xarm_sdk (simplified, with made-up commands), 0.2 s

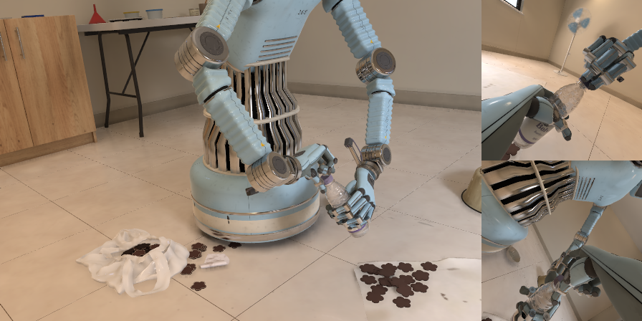R 453 -197 327, 28 50 -82, -34 85 41, 49, tips 16 56 128, 26 122 127, 6 122 127, -9 63 71, -20 60 62. L 460 -170 227, -58 -62 -53, -74 67 3, 18, tips 16 -63 127, 25 -102 127, 7 -92 128, -11 -108 123, -28 -126 107. Camera 1053 -1039 739, -69 64 -32, 70 71 -7
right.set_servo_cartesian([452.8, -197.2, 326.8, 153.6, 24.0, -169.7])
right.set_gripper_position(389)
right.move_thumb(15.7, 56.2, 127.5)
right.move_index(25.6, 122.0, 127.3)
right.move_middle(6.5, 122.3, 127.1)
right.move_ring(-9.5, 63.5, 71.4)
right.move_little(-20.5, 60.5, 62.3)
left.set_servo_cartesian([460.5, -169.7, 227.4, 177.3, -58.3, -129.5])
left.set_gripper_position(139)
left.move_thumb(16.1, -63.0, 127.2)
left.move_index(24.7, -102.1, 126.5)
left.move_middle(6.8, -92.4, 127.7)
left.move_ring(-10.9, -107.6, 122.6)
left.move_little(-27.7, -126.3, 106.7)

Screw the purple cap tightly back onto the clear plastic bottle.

right.set_servo_cartesian([454.6, -195.3, 328.5, 166.3, 29.5, -141.3])
right.set_gripper_position(388)
right.move_thumb(15.6, 55.7, 127.4)
right.move_index(25.6, 122.8, 127.3)
right.move_middle(6.5, 122.6, 126.9)
right.move_ring(-9.5, 63.6, 70.8)
right.move_little(-19.7, 60.6, 61.9)
left.set_servo_cartesian([460.7, -169.5, 227.6, 177.3, -58.2, -129.6])
left.set_gripper_position(22)
left.move_thumb(17.9, -78.1, 124.6)
left.move_index(23.4, -93.0, 125.0)
left.move_middle(6.1, -85.8, 125.6)
left.move_ring(-10.9, -106.4, 122.5)
left.move_little(-27.7, -126.2, 106.7)
